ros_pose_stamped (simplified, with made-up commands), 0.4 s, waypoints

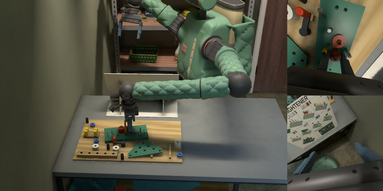R 549 -21 329, 33 27 -90, 64 -77 0, 110. L 763 436 48, 0 0 -100, -33 -94 0, 30. Base. Camera 1322 1781 1140, -36 -77 -53, -90 44 -2
right_pose: {position: {x: 0.5493, y: -0.0212, z: 0.3290}, orientation: {x: -0.916, y: -0.333, z: -0.209, w: 0.074}}
right_gripper: {position: 0.1100}
left_pose: {position: {x: 0.7630, y: 0.4359, z: 0.0484}, orientation: {x: 0.986, y: -0.168, z: 0.001, w: 0.000}}
left_gripper: {position: 0.0295}
base: {forward: 0.0000, left: 0.0000, turn_left: 0.000}

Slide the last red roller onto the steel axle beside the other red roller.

right_pose: {position: {x: 0.5498, y: -0.0209, z: 0.3288}, orientation: {x: -0.916, y: -0.333, z: -0.209, w: 0.074}}
left_pose: {position: {x: 0.7636, y: 0.4363, z: 0.0705}, orientation: {x: 0.986, y: -0.166, z: 0.000, w: 0.001}}
left_gripper: {position: 0.0445}
